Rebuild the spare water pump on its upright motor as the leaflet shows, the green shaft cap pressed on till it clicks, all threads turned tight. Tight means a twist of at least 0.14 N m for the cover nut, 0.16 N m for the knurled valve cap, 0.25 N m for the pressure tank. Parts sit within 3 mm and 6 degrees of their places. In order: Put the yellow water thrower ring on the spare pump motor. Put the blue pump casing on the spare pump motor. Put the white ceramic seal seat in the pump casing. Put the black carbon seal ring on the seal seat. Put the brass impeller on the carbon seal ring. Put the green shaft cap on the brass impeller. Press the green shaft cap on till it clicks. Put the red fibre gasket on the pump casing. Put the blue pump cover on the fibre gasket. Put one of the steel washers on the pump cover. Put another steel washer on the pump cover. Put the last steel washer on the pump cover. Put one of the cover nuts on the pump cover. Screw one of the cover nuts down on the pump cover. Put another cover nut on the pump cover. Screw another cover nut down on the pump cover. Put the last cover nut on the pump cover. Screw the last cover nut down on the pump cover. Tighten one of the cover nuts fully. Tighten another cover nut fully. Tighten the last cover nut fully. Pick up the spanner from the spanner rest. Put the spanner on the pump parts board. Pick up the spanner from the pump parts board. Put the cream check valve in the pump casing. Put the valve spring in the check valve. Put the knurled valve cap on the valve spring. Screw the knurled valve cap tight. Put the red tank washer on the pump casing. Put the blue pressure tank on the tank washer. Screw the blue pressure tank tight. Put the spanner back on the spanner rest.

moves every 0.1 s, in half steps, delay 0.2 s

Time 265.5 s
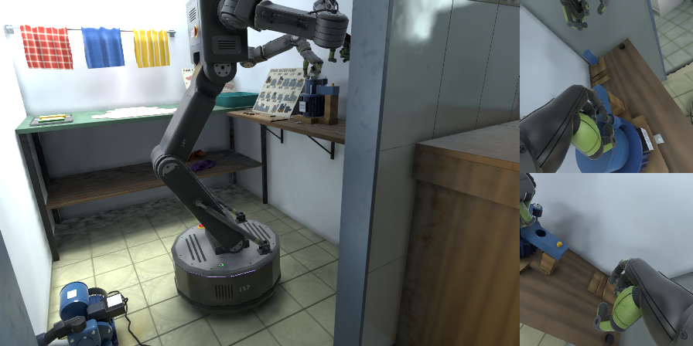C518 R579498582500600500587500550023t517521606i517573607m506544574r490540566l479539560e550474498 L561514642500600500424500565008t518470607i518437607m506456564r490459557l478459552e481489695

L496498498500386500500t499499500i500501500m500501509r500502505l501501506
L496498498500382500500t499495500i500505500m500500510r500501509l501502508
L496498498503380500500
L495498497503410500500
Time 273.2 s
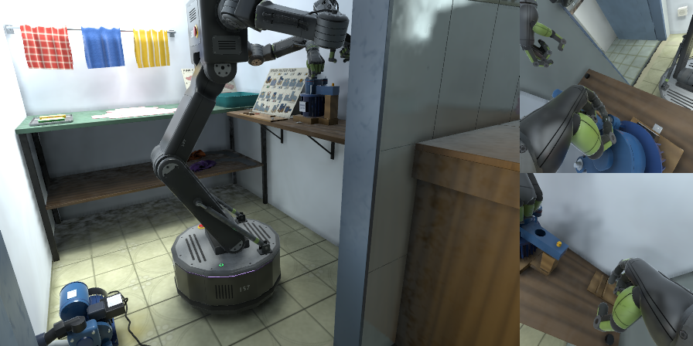C518 R580498582500600500587500550023t517521606i517573607m506544574r490540566l479539560e550474498 L562515642500600500486500599003t518467606i518440607m507456566r491460559l479460553e492483689

L494498503499394499500m500500501
L496498501500396500500i499499500m500500504r500500502l500500502e461524513
L496498498500398500500t499501501i499499500m500500505
L496498498501396499500m500500505
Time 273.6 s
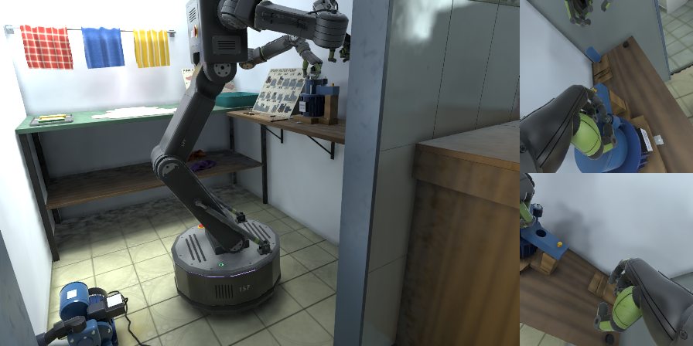C518 R579498582500600500587500550023t517521606i517573607m506544574r490540566l479539560e550474498 L561514643500600500421500561008t518470606i518437608m507456567r491460560l479460554e481488695

L497500500501390499500m499500504r500500502l500500502
L497500500500384500500t500495500i501505500m499500503r499500505l500501504
L496498498501380501500
L496496498503394500500
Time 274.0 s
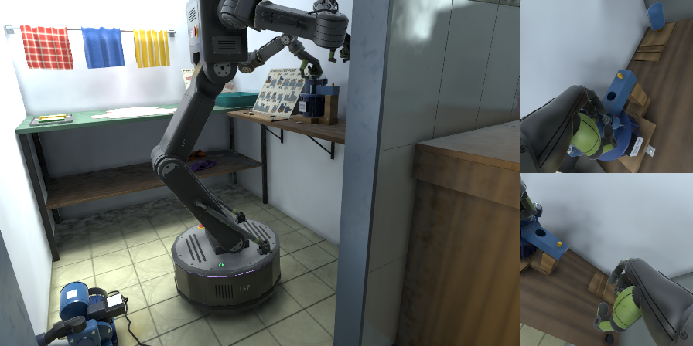C518 R579498582500600500587500550023t517521606i517573607m506544574r490540566l479539560e550474498 L561515643500600499401500486008t517470607i518437608m506456573r491460563l479460557e484493690

L496496498503436500500t500501500i500500499
L497498500501490501500t500499498i500502498m500500499r500499499l500500499
L497500503501552501500t501496497i501505497m500500497r500500497l501500497
L498500504501598501500t501494497i501506497
